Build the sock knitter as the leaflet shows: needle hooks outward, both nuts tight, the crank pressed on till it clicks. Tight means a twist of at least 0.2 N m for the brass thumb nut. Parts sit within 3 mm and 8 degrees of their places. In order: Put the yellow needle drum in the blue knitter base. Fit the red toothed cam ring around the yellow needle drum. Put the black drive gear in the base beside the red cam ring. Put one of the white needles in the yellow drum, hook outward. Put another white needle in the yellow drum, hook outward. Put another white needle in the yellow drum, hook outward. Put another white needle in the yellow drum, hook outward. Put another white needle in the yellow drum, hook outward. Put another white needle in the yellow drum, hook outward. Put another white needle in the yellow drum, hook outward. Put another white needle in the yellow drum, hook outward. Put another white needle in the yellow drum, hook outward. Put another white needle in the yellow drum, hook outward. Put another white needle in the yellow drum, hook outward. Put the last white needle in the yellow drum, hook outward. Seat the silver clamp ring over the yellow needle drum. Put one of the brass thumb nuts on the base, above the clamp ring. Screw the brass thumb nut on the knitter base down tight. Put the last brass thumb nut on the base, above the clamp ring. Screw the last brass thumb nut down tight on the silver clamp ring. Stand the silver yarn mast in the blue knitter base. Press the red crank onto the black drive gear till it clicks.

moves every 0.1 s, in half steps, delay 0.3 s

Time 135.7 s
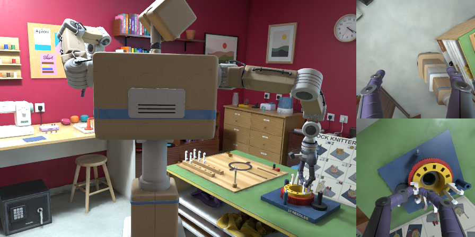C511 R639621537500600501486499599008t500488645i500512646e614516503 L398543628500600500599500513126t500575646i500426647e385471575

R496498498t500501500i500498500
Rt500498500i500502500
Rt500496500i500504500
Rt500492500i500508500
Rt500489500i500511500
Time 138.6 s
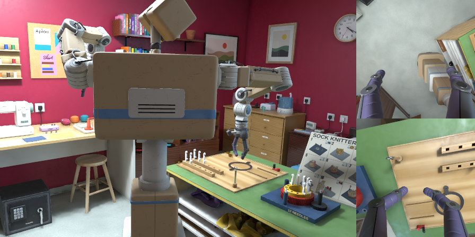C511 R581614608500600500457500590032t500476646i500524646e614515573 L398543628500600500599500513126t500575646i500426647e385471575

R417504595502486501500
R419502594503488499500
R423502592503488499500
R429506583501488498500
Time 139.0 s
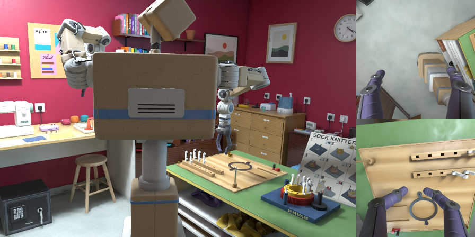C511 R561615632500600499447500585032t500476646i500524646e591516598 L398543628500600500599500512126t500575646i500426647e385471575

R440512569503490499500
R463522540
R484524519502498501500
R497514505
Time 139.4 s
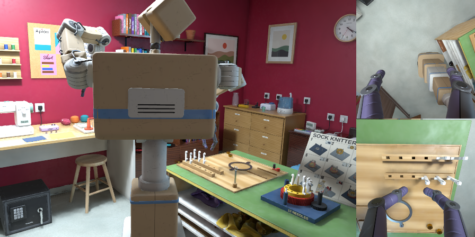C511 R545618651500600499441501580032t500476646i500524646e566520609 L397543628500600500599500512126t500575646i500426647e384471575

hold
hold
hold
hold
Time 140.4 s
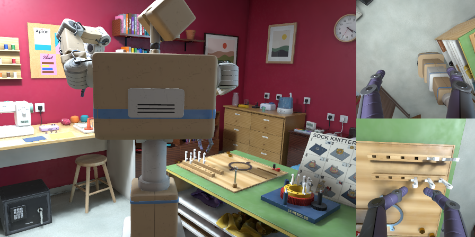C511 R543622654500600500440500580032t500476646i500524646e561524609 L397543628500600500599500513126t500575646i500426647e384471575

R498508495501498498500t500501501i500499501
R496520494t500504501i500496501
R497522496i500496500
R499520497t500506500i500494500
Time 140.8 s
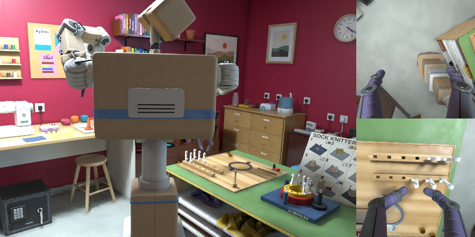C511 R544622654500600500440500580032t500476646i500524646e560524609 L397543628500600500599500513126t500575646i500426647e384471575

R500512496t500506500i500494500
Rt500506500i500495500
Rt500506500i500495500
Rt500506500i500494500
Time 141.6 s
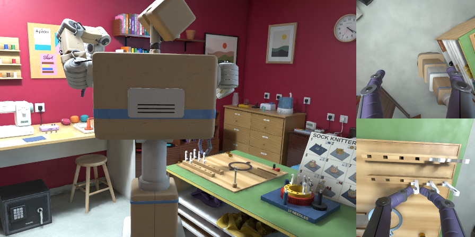C511 R543627654501600500439500579011t500487647i500514647e558528609 L397543628500600500599500513126t500575646i500426647e384471575

R529442463500508500500t500513494i500480491
R551450431499516502500
R567466412499522502500t500513494
R575482403500524500500
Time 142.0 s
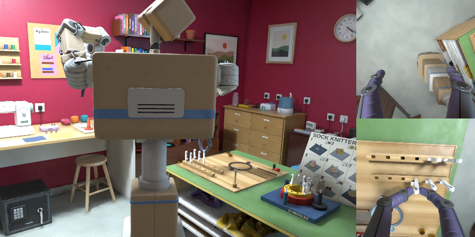C511 R544620652501600501440500580008t500489646i500513646e567520609 L397543628500600500599500512126t500575646i500426647e384470575

R577488399497524501500
R576490397497526501500
R575490399498526499500e581492428
R575488399498526499500e577490417
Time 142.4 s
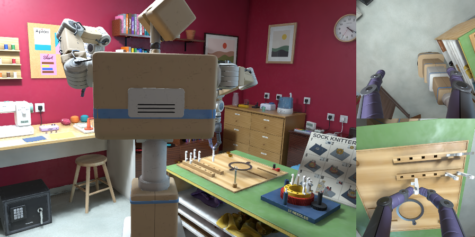C511 R557614636501600501452499588007t500489646i500513646e587516601 L398543628500600500599500513126t500575646i500426647e384470575

R576488397497526501500e571496408
R576490397497526501500e565500396
R575490399498526499500e555500389
R575490399498524499500
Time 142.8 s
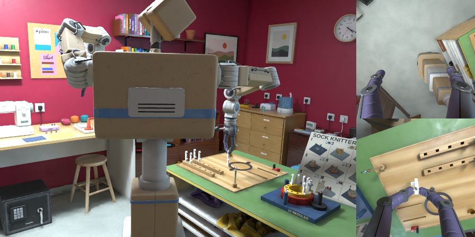C511 R575612612501600501472499596007t500489646i500513646e612515577 L398543628500600500599500513126t500575646i500426647e384470575

R574488400500524500500
R574488400500526500500e520498361
R573488400498526499500e505504365
R573490400497526501500e492500370
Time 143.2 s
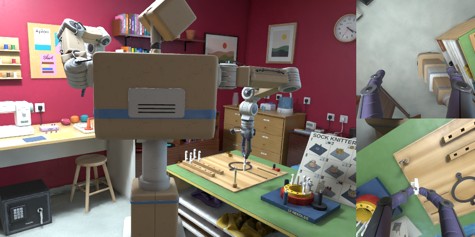C511 R592610590500600501491499600007t500489646i500513646e622514549 L398543628500600500599500513126t500575646i500426647e385471575

R572490401500524500500e482480385
R574488400500524500500
R578488398499526497500
R574490402499526497500
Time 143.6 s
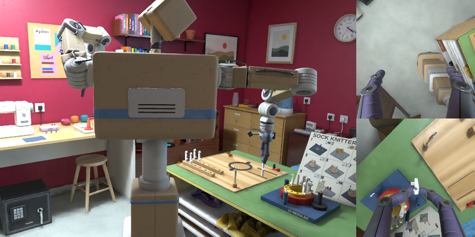C511 R609608568499600500510500599007t500489646i500513646e621513519 L398543628500600500599500513126t500575646i500426647e385471575

R566494409500522500500
R559502419500520500500e474500457
R539520448499514497500e488510479
R514530476e500516500
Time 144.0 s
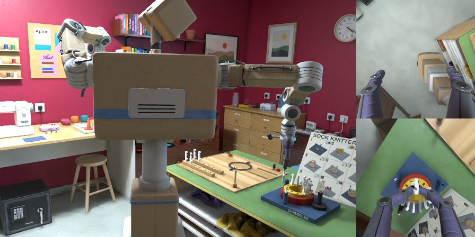C511 R623607550500600500527500596007t500489646i500513646e615509504 L398543628500600500599500513126t500575646i500426647e385471575

R503520493
R499504497500500500500
hold
hold
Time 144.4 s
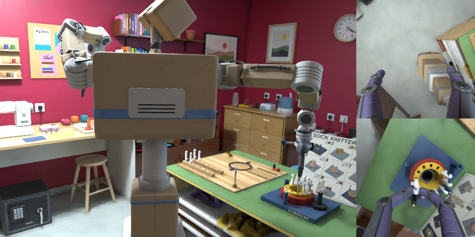C511 R632611538500600500536500593007t500489646i500513646e612510499 L398543628500600500599500512126t500575646i500426647e385471576

hold
hold
R497498501
R496498503
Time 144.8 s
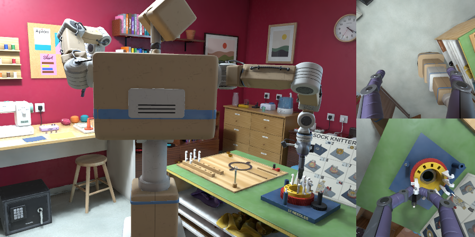C511 R632612538500600500536500593007t500489646i500513646e612510499 L398543628500600500599500513126t500575646i500426647e385471575

hold
R496496498
hold
hold
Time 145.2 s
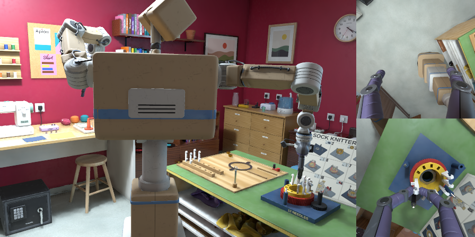C511 R632612538500600500536500593007t500489646i500513646e612511499 L398543628500600500599500513126t500575646i500426647e385471575

hold
R499496497503502499500
R498496495504502497500
hold
hold
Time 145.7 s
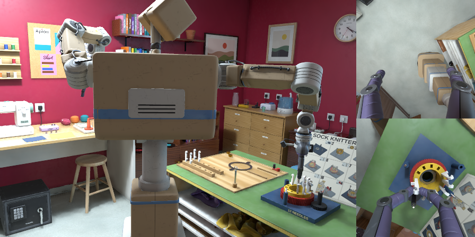C511 R632612538500600501537499593007t500489646i500513646e611511498 L398543628500600500599500513126t500575646i500426647e385471575

R498500499
hold
R499502497
R497504496
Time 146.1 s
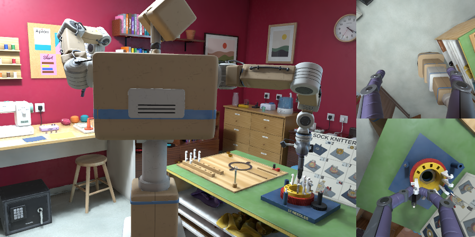C511 R632612538501600502537498593007t500489646i500513646e611511497 L398543628500600500599500513126t500575646i500426647e385471575

R498504499
R498504499
R499504497
R499506497
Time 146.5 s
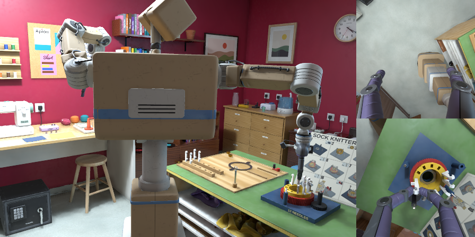C511 R632613538501600501537498593007t500489646i500513646e611511498 L398543628500600500599500513126t500575646i500426647e385471575

R498508499
R498508499
R497508496
R497508496
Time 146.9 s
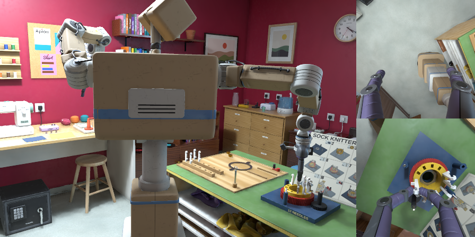C511 R632615538501600502537498593007t500489646i500513646e611513498 L398543628500600500599500513126t500575646i500426647e385471575

R499508497
R499508497
R499508497
R498506499
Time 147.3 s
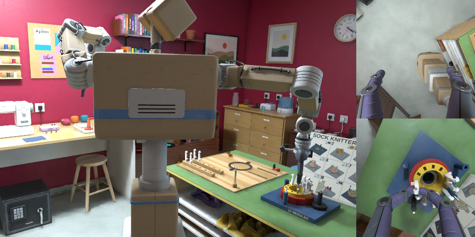C511 R632617538501600502537498593007t500489646i500513646e612514499 L398543628500600500599500513126t500575646i500426647e385471575

R498508499
R498508499
R499504497
R497500496
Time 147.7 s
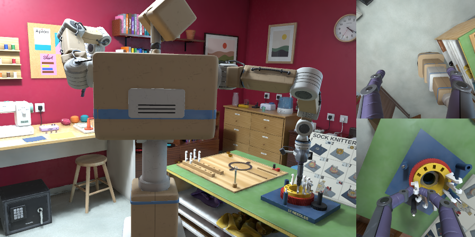C511 R632620538501600501537498593007t500489646i500513646e612515499 L398543628500600500599500513126t500575646i500426647e385471575

hold
R498498499
hold
hold
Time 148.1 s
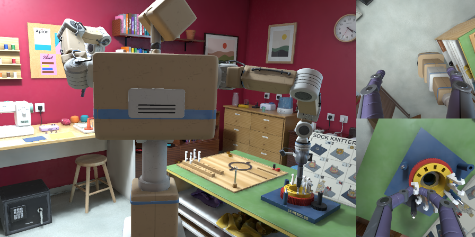C511 R632621538501600502537498593007t500489646i500513646e612516500 L398543628500600500599500513126t500575646i500426647e385471575

Rt500509496i500486494
Rt500503499i500496499
Rt500499500i500501500
Rt500497500i500503500
Rt500493500i500505500
Rt500486500i500512500
Rt500489500i500509500
Rt500494500i500506500
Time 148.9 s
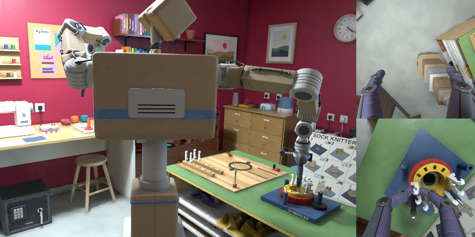C511 R632621538501600502537498593012t500487646i500515647e612516500 L398543628500600500599500513126t500575646i500426647e385471575

Ri500501500
hold
R497492496
R497468496
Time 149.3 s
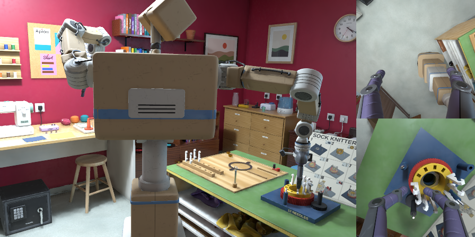C511 R632621538501600502537498593033t500475646i500524647e612516500 L398543628500600500599500513126t500575646i500426647e385471575

R490448506500498500500
R463456535500490500500e505488507
R436472565500484500500
R423488581500480500500
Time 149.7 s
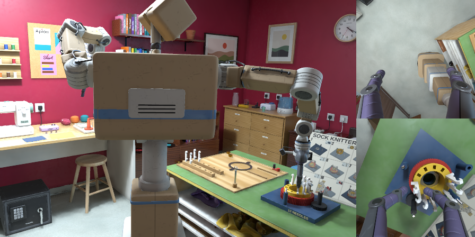C511 R632617538501600502537498593032t500475646i500524647e612512499 L398543628500600500599500513126t500575646i500426647e385471575

R419498585500478500500
R417500585499476502500
R414500587499476502500
R415500584500478500500
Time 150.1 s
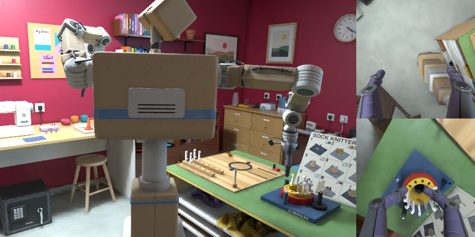C511 R618612553502600501525498597032t500475646i500524647e617513509 L398543628500600500599500513126t500575646i500426647e385471576

R414500587502478501500
R415500585501478503500
R414500587499476502500
R415500585500476500500
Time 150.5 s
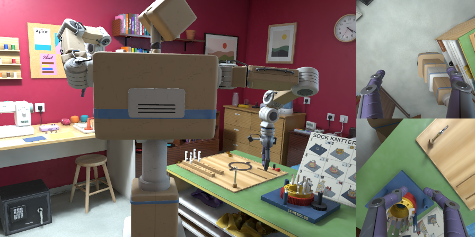C511 R600613572501600501508499600032t500475646i500524647e623515536 L398543628500600500599500513126t500575646i500426647e385471575

R415500584500478500500e450498640
R415500585500478500500e436494633
R416500588502476501500e428492618
R414500587502476501500e422498602
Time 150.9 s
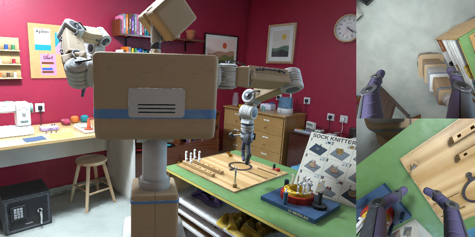C511 R584614589501600501492499600032t500475646i500524647e619515561 L398543628500600500599500513126t500575646i500426647e385471575

R415500585500476500500e414504592
R413500585499478502500e411506579
R412500586501478503500e406502570
R417500585502476501500
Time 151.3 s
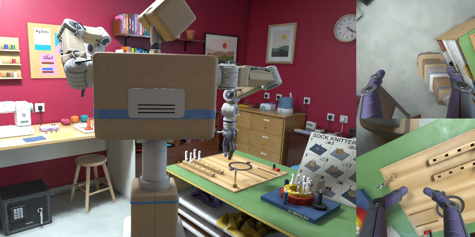C511 R563615611501600500473500596032t500475646i500524647e599515592 L398543628500600500599500513126t500575646i500426647e385471575

R417500585503476499500
R417500585502478501500
R418502583500478500500
R426504575501480498500
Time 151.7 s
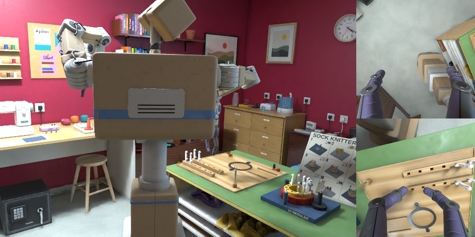C511 R547616628500600500459500591032t500475646i500524647e584515603 L397543628500600500599500513126t500575646i500426647e385471575

R438510564503482499500
R460520541504488502500
R483524516
R497518505503498499500
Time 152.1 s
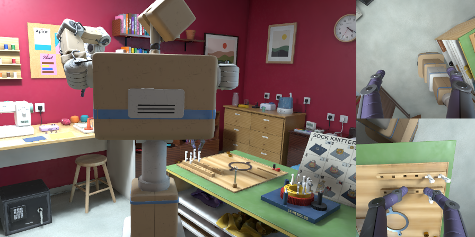C511 R528617648500600499443501582032t500475646i500524647e552520611 L397543628500600500599500513126t500575646i500426647e385471575

hold
hold
hold
hold
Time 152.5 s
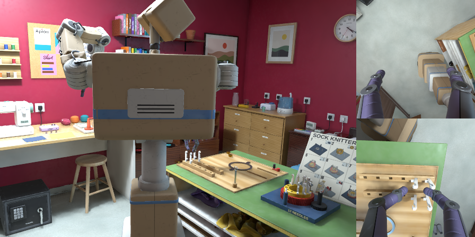C511 R523622653500600500440500580032t500475646i500524647e545524610 L397543628500600500599500512126t500575646i500426647e385471575

R503496495
R503496493
R506496492
hold
